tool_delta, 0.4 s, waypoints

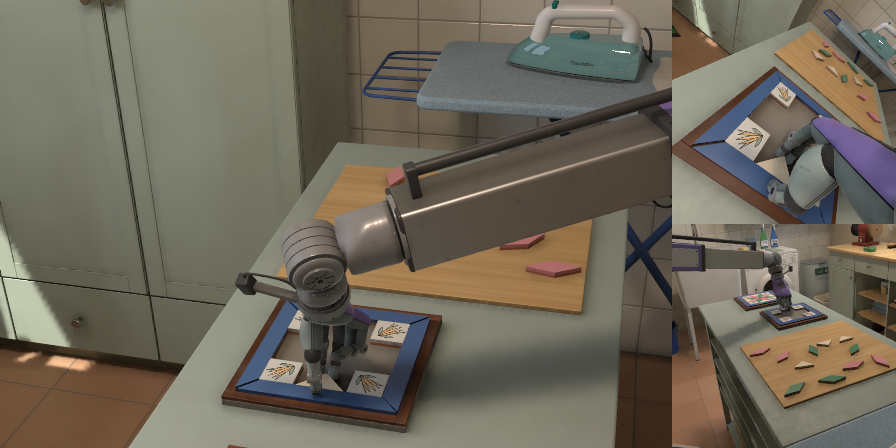R -52 784 1026, -9 97 -22, 28 23 93, 32, tips 15 24 122, 24 71 123, 6 71 123, -9 31 78, -18 32 70. Base. Camera 814, -2 48 88, 100 4 0

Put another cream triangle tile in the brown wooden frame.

R500502481500500500500t500500500i500500500m500500500r500500499l500501500 B500500500
